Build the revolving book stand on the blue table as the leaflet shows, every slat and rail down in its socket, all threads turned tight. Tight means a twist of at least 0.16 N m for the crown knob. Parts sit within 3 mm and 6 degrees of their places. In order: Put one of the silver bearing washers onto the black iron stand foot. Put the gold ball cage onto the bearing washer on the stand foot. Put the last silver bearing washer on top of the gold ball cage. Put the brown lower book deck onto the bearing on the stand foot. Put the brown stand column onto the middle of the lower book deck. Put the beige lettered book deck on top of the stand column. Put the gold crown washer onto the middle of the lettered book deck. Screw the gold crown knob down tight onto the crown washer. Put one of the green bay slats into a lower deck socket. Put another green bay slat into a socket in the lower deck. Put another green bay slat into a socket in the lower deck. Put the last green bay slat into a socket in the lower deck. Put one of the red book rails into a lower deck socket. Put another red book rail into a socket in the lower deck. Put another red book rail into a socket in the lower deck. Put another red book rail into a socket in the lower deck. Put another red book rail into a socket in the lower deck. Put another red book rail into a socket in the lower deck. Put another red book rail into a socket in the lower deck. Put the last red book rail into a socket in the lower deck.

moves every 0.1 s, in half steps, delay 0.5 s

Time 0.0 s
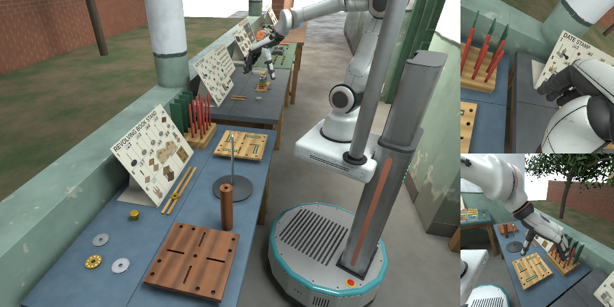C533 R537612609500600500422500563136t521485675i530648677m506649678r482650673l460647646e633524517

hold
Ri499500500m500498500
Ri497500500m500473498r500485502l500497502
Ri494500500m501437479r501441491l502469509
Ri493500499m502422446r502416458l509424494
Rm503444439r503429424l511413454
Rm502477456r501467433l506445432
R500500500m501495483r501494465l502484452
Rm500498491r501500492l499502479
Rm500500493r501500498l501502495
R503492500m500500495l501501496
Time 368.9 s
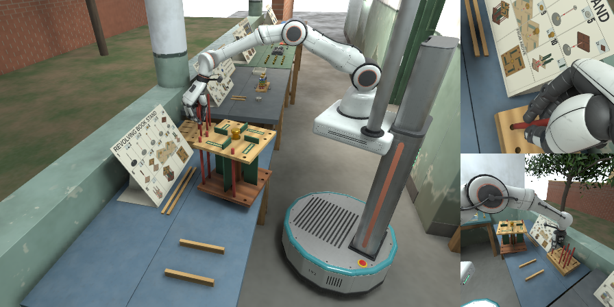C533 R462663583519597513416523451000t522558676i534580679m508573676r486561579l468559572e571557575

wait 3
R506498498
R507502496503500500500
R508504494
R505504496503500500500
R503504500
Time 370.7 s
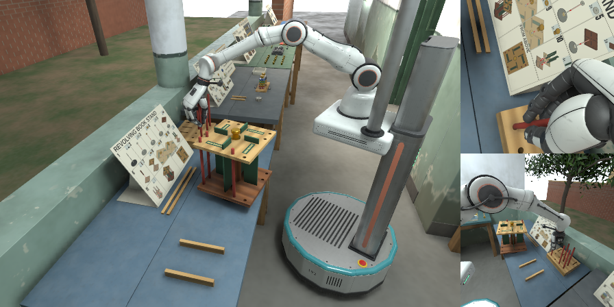C533 R463667583519597515416524451000t522558676i535580679m508573677r486561580l469559573e570557574

R504508499
R504508499
R503508500
R503510500
R503510500
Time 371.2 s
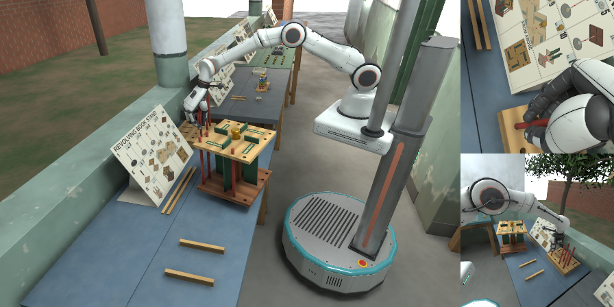C533 R463670583518597515416523451000t522558676i535580679m508573677r486561580l469559573e570559574

R503510500
R503508500
R503508500
R504508499
R504506499
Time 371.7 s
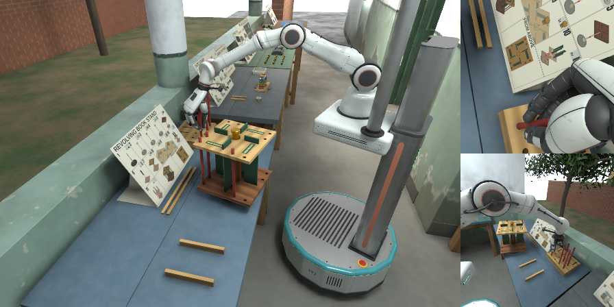C533 R463673583518597515416523451000t522558676i535580679m508573677r486561580l469559573e569560574

R503506500
R503506500
R503504500
R503498500t500506498i498494498
Rt500507498r500500499
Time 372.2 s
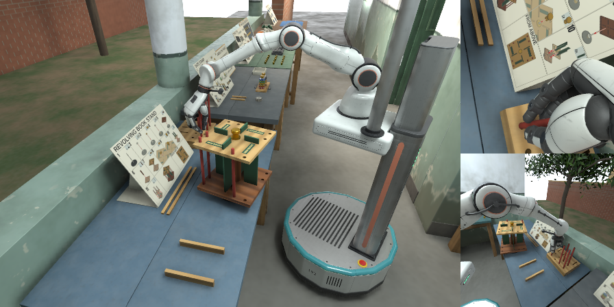C533 R463676583518597515416523451000t522558676i535580679m508573677r486561580l469559573e568562574

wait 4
Rt500497500i500502500
Rt501496500
Rt502498499i499503500
R504498499t502497500i499503500
Rt501495500
Rt500492501i500502500
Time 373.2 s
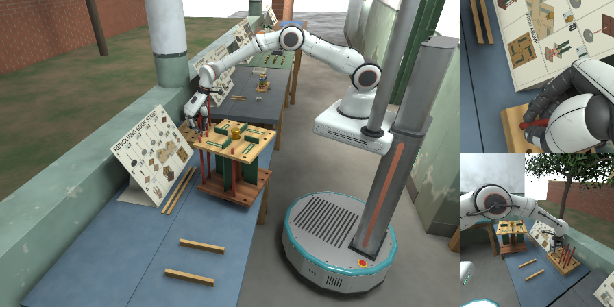C533 R463677583518597515416523451000t522558676i534580679m508573677r486561580l469559573e568563574

Rt500491502i500502500
hold
hold
Rt500494500i499503500m501503500
Rt500491501
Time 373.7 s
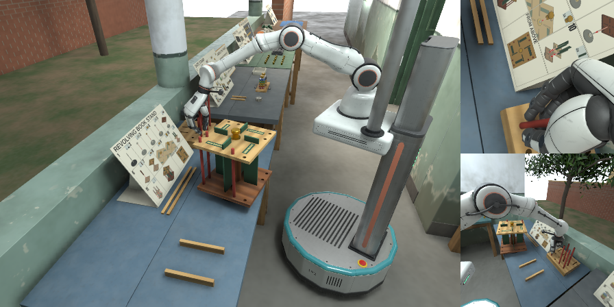C533 R463677583518597515416523451007t524551676i534585679m508573677r486561580l469559573e568562574

Rt500491501
Rt500491501i499502500m501503500
Rt500491501i499502500
Rt499491500i499502500
Rt499493500i499502500m500503500
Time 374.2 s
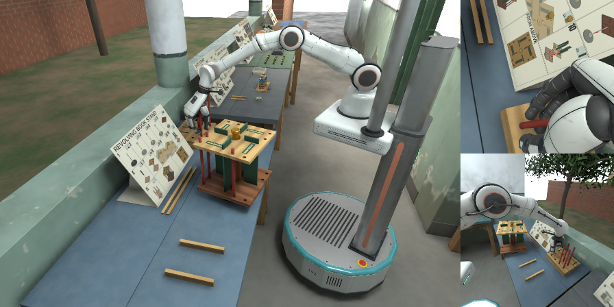C533 R463677583518597515416523451019t524541678i533588679m509574677r486561580l469559573e568562574

hold
hold
hold
hold
R503498500
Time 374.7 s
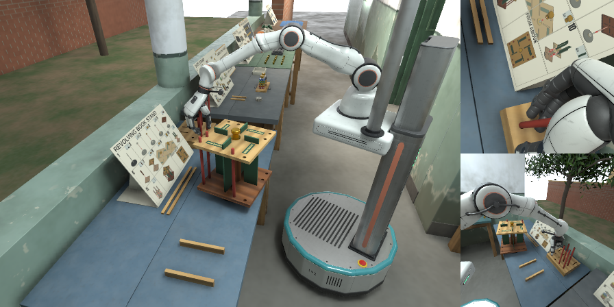C533 R463677583518597516416524451036t524527679i532592679m510577676r486561580l469559573e568562574

R503496500
R504494499
R504490499t499499499i499502500m501503500
R503488500
R503490500i499502500m501502500
Rt499499499i499502500m500503500
Rt499498499i499502500
Rt499497499i499502500m500503500
